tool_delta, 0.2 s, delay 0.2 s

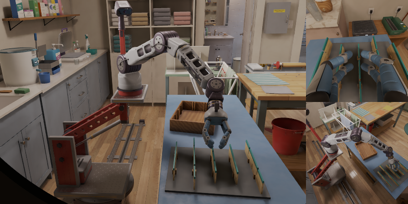R 234 499 920, -11 64 -76, -99 0 14, 19, tips 18 -18 147, 18 18 147, -18 18 147, -18 -18 147. Base. Camera 620, -1 33 94, 100 2 0

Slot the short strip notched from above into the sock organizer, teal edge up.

R469506519500500500501t500499500i500500500m500500500r500500500 B500500500
